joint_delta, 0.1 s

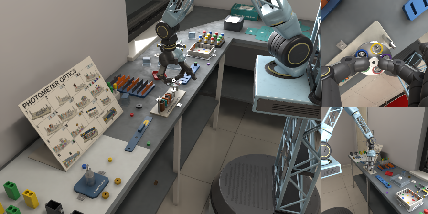R joints -27 31 -33 126 20 34 123, 547 -28 95, -9 -9 -99, -79 -61 13, 14, tips 0 -21 158, 30 95 176, 0 16 161, -30 97 176. Torso joints 493. Base. Camera 255 1297 888, 22 -79 -58, -97 -25 -1

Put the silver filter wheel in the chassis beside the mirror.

R501503501501504498502486t500509496m500486493r500500500 B500500500
